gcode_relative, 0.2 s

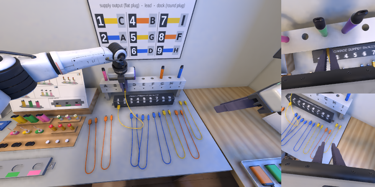R 360 -326 221, 44 16 -88, 34 -94 0, 26. L 613 65 116, 26 0 -97, 1 -100 0, 11. Base. Head -4 42. Camera 154 -5 498, 74 -5 -67, -6 -100 0

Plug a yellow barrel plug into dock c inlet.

T2 G91 G1 X0.0 Y0.0 Z0.0 A0.0 B-0.2 C0.0 S20.8
